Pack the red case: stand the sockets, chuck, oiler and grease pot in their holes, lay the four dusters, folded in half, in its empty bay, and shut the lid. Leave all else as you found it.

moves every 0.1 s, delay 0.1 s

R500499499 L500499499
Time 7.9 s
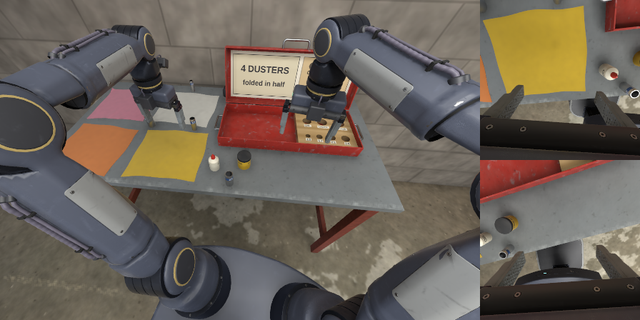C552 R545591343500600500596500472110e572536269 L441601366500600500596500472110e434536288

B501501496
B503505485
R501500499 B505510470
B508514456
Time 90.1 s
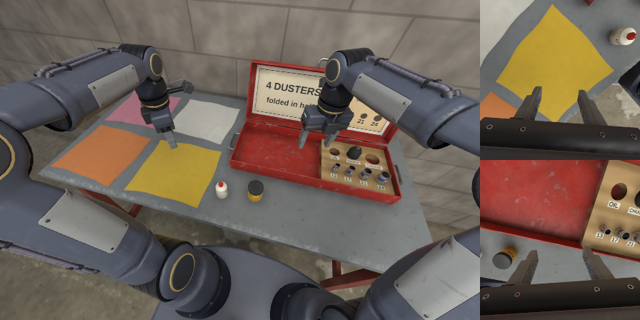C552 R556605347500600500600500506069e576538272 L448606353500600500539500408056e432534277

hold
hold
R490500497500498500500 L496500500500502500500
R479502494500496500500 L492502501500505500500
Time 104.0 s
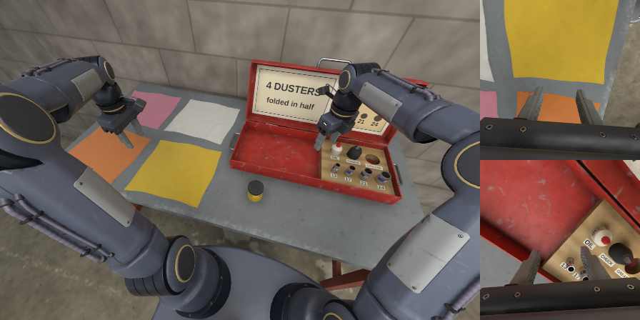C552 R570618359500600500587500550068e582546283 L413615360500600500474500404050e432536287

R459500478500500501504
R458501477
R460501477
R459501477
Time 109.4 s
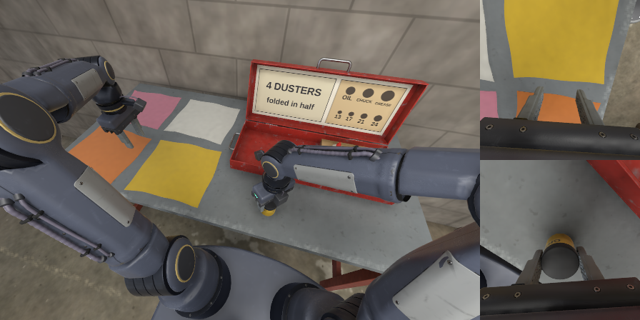C552 R524639315500600500587499550051e569535269 L413615361500600500474500404050e433536287

R501464499
R502457499
R507455502
R515458505
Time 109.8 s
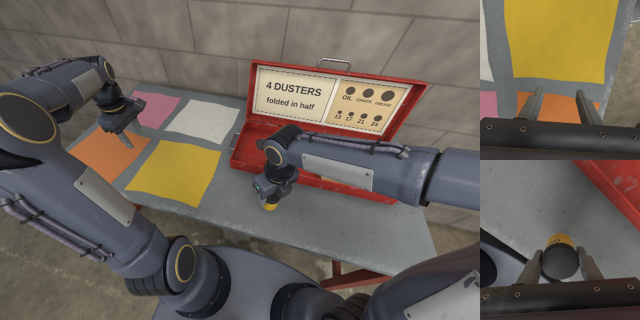C552 R524628315500600500587500550051e572534262 L413615360500600500474500404050e433536287

R527471510
R537482515
R541492517
R543497518
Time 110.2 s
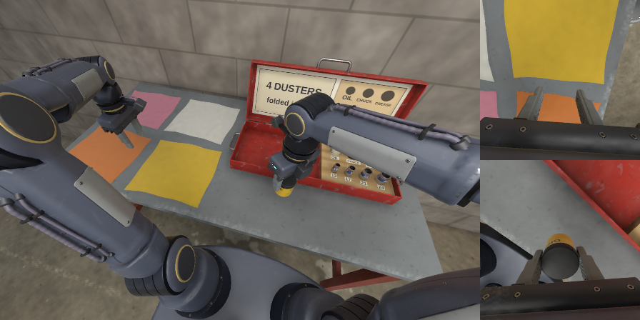C552 R534612320500600500587500550051e577533256 L413615361500600500474500404050e433536288

R542499518
R542499518
R543499518
R543499517
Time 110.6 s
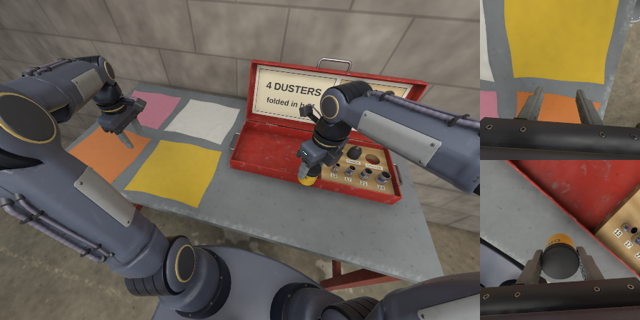C552 R553611328500600500587500550051e580534257 L413615360500600500474500404050e433536287

R543499518
R545499519
R544499518
R542498517
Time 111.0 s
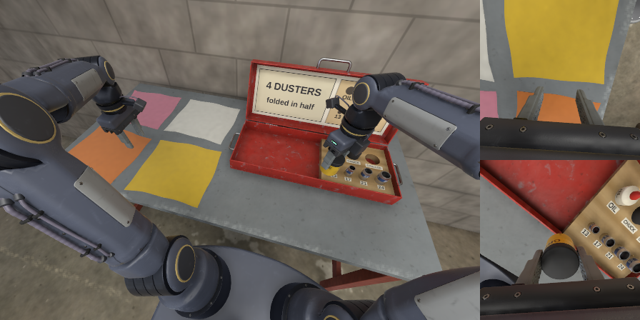C552 R572611337500600500587500550051e583536261 L413615360500600500474500404050e432536287

R541498517
R541499518
R543499518
R542499517
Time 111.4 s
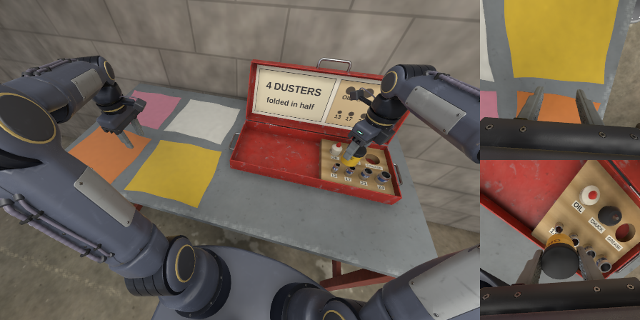C552 R590611345500600500587500550051e587540267 L413615360500600500474500404050e432536287

R543498518
R541499518
R542499517
R542501517
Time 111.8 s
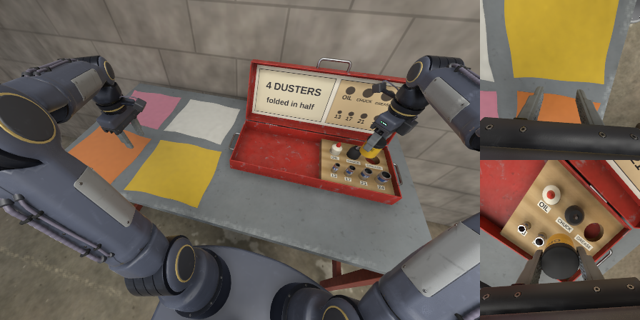C552 R606611352500600500587500550051e591546277 L413615360500600500474500404050e432536287

R536510515
R529522513
R517530507
R506533502
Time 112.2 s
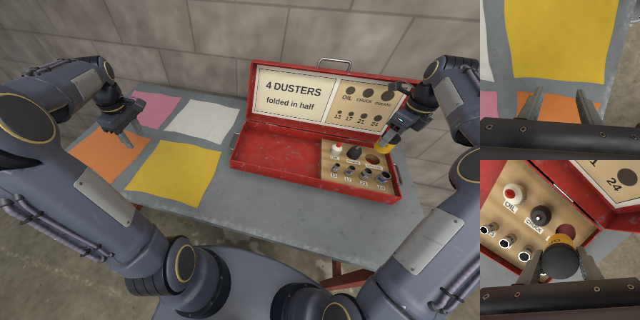C552 R624616360500600500587500550051e596556287 L413615360500600500474500404050e432536287

R500528499
R499522498
R500511499
R500503499
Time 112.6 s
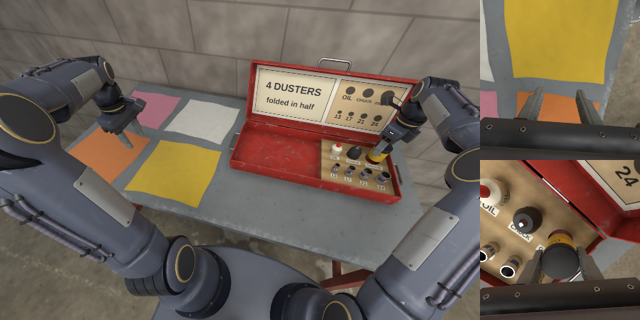C552 R626628361500600500587500550051e598559288 L413615360500600500474500404050e432536287

hold
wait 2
R500500500
R500502501
R500504500
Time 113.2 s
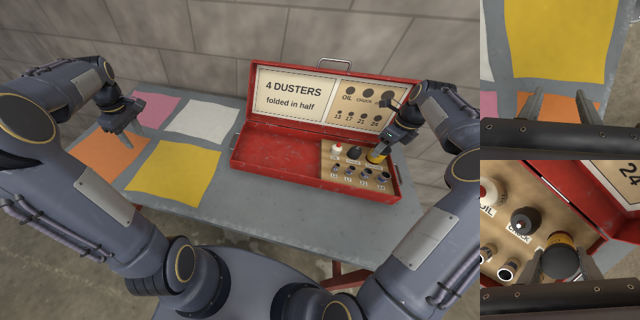C552 R626629361500600500587500550051e598559288 L413615360500600500474500404050e432536287

R500504499
R500503499
R500503499
R500504499
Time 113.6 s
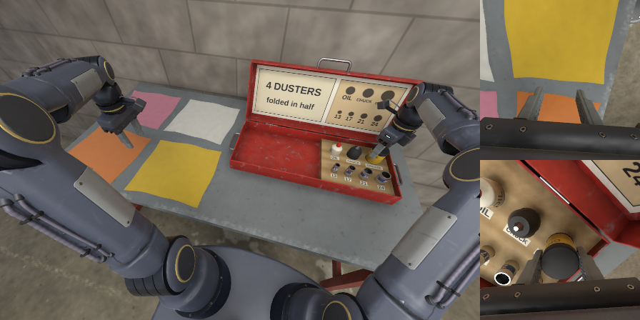C552 R626631361500600500587500550051e599560289 L413615360500600500474500404050e432536287

R500504499
R500504499
R500503499
R500503499
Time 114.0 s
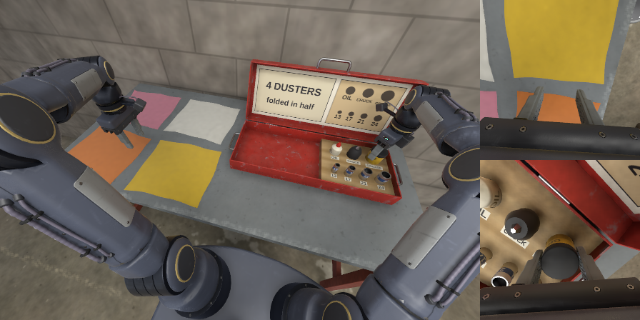C552 R626634361500600500587500550051e599560289 L413615360500600500474500404050e432536287

R500504499
R500504499
R499503499
R499503499
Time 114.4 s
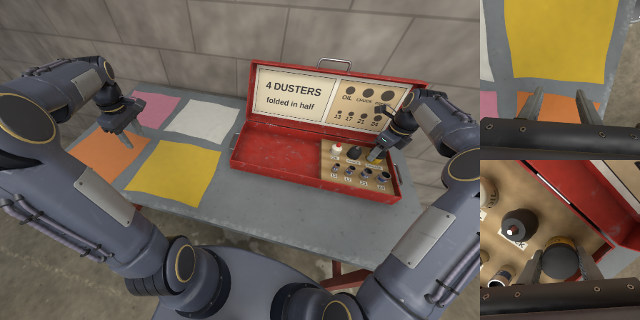C552 R626636361500600500587500550051e599561289 L413615360500600500474500404050e432536287

R500504499
R500504499
R500503499
R500502499
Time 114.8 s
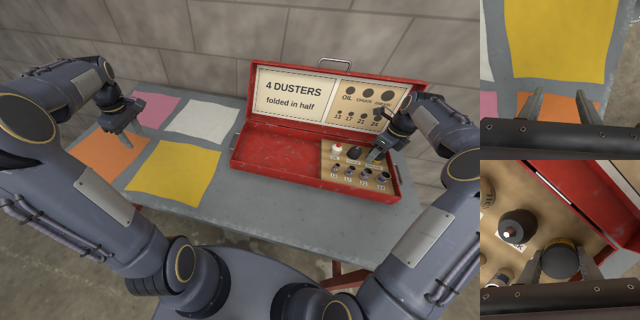C552 R626638361500600500587500550051e599561289 L413615360500600500474500404050e432536287

R500499499
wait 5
R500499499500500500511
hold
hold
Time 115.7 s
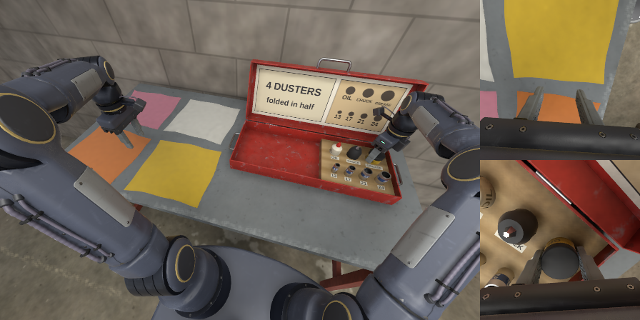C552 R626638361500600500587500550051e599561289 L413615360500600500474500404050e432536287

hold
hold
hold
R500489499 L500501499
R500476499 L500503499
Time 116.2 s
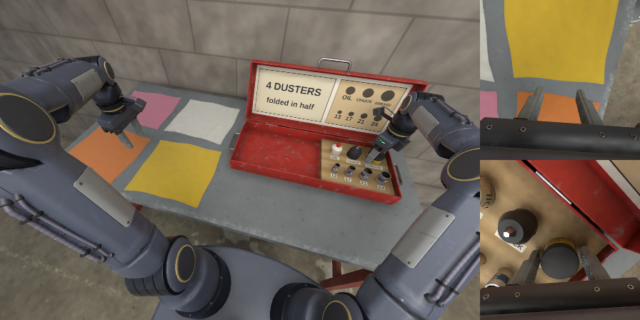C552 R626638361500600500587500550062e599561289 L413615360500600500474500404050e432536287

R499464499 L500505499
R497458499 L500506499
R485462496500498500500 L499507499
R471471493500496500497 L499507499
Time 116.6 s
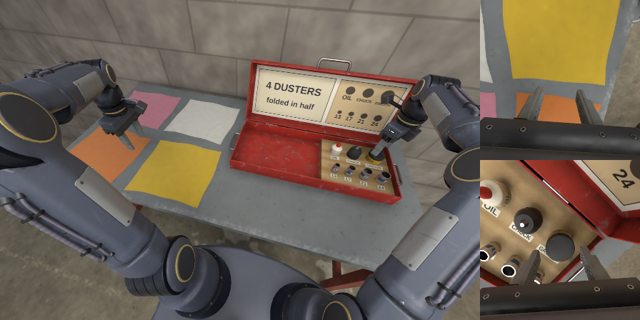C552 R626624361500600500587500550062e597558288 L413617360500600500474500404050e432536288

R461483491500495500500 L500507500
R456493490500494500500 L500507500
R454498489499493501500 L500507499
R455498489499493501497 L500506499500499500500
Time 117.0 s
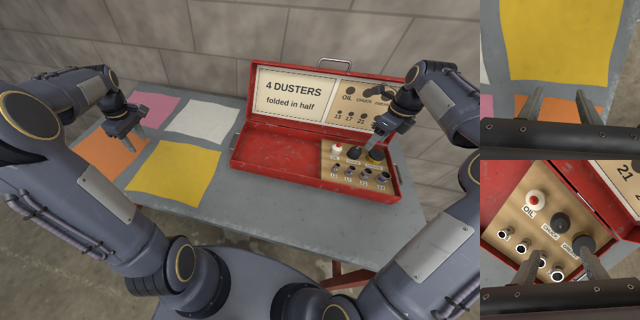C552 R610616358501600501583499556059e592550282 L413621361500600500474500404050e432537289

R454498490500494500500 L500506499
R453497490500494500500 L500507499
R454497490500493501500 L500507499
R455498490500493501496 L500507500
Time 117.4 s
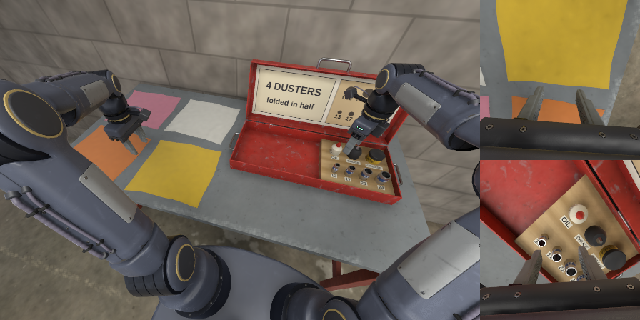C552 R590615354500600500577500564056e587544276 L413624360500600499475500403050e432537290

R454499490500493500500 L500506499
R454499491500494500500 L500506499
R453500493500494501500 L500506499
R453500494500493501500 L500507499
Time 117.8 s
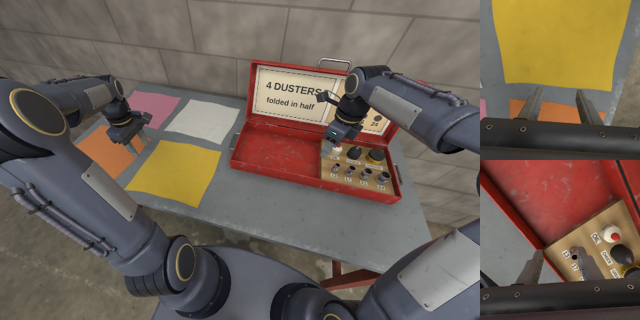C552 R570615350500600500570500572052e582541274 L413627361500600499474500403050e432537292

R455501494500493500500 L500506499
R455502495500493500500 L500506500
R455503496500493500500 L500507499
R454503497500493501500 L501507499
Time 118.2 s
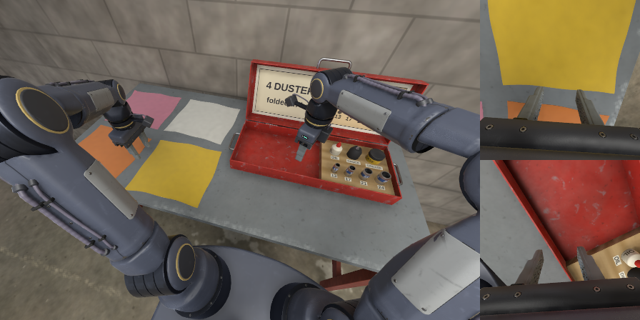C552 R549615348500600500562500579052e576540276 L412630361500600500474500403050e432538293

R453504498500493501500 L500506499
R454504499500493500500 L500506499501499500500
R454505499500493500500 L500506499
R455505499500493500500 L500506499
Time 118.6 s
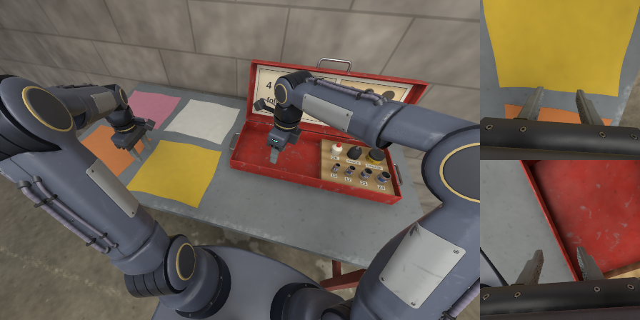C552 R531617347500600500554500584052e568541281 L412633361500600500475500403050e432538294

R456505500501493501500 L501507499
R454505500501493501500 L501507499
R454505500500493500500 L501506500
R454505499500493500500 L500506500
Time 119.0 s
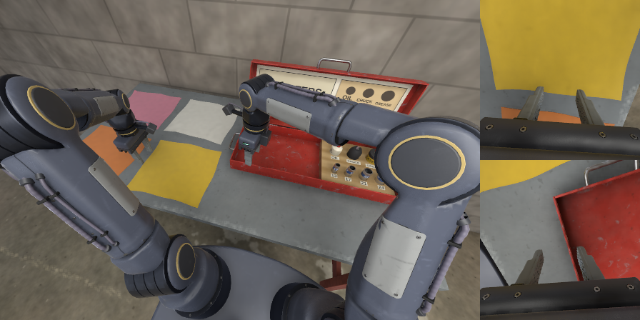C552 R508620347500600500544500590052e557544288 L412637361500600500475500403050e432539296

R455505499500493501500 L500506499
R455506500500493501500 L501506498
R454507500501492500500 L501506499
R457510499501493500500 L500506499
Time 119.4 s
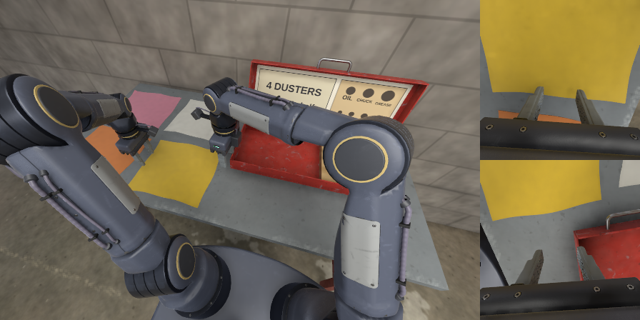C552 R488622347500600499534501594052e544550294 L412640361500600500475500403050e432540297

R464520499500494500500 L500506499
R473530500500496501500 L500506499
R485536500 L501506499500499500500
R496535499 L501505499
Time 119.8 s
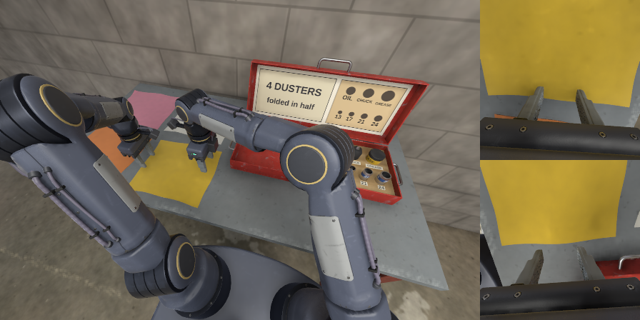C552 R473629347500600499525500597052e531559298 L412643361500600500475500403050e432540299

R500530499 L500504499
R500521499 L500502499
R501510499
hold
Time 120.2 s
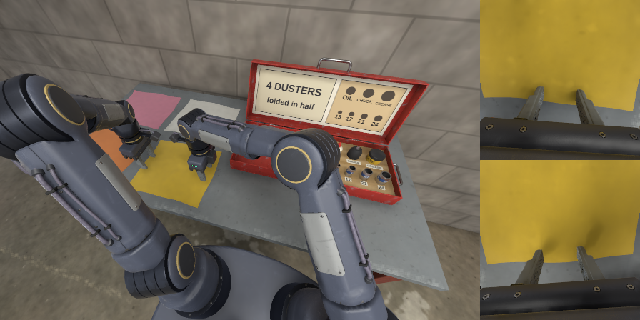C552 R470644347500600500525500597052e529563301 L412646361500600500476500403050e432541300

hold
R500499499
R500500498
R501502497 L501501500
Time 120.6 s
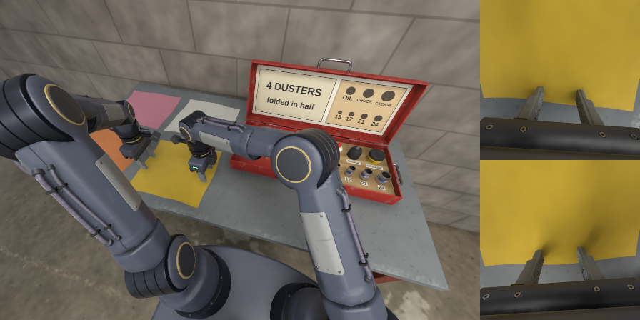C552 R470645347499600500525500597052e529563301 L412646361500600500476500403050e432541300

R501504497 L501503500
R501504497 L501503499
R501503498 L501502499
R501502498500499500497 L501501499
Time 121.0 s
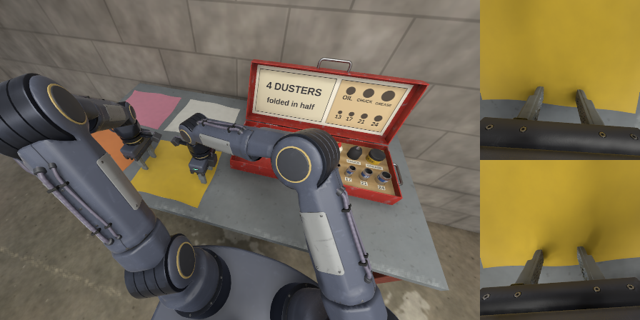C552 R470647347499600500525500597052e530563301 L412647361500600500476500403050e432541301

R501502498500499499496
R501502498500500499508
R501502498500500500490 L501501499500500500490
R501502499500500500490 L501501499500500500490
R501501499500500500490 L501501499500500500490
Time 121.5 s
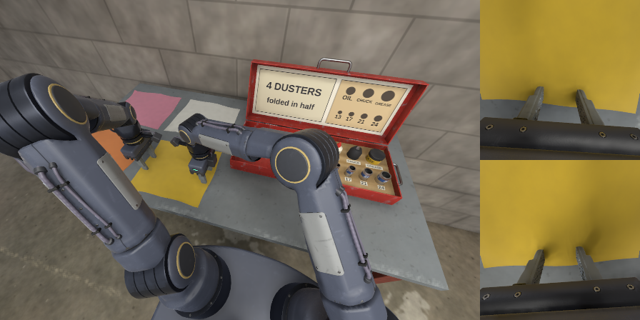C552 R470647347500600500524500597049e529563301 L412647361500600500476500403050e432541301

R501501499500500500490
L501500499500500500490
R501502499500500500490 L501500499500500500490
R501502499500500500490 L501501499500500500490
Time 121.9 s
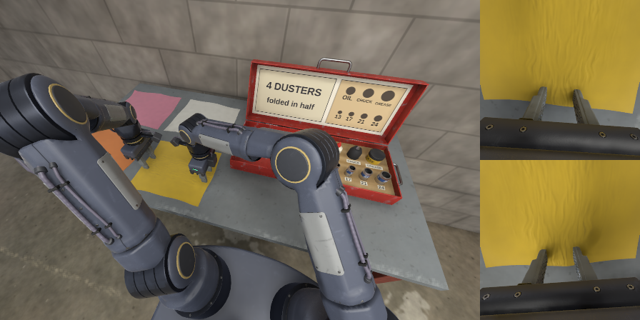C552 R470647347500600500524500597039e529563301 L412647361500600500476500403040e432541301

R501501499500500500490
L500500498500500500490
R501501499500500500490 L500500498500500500490
R501501499500500500490 L501501499500500500490
